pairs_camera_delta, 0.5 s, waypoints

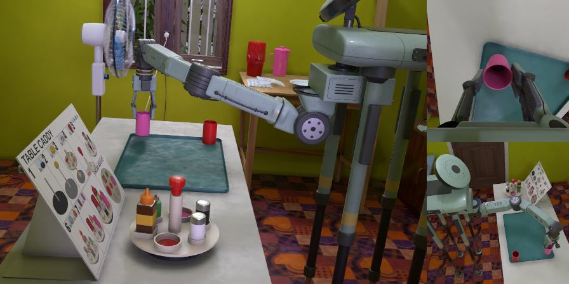R -266 -108 1819, -8 95 32, 96 -1 28, 52. Base. Camera 1401, 7 -95 -31

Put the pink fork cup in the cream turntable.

position x=+31 y=+8 z=-114 rotation rx=+0.1 ry=-4.5 rz=-1.8 grip=-9 | base forward=+0 left=+0 turn_left=+0.0
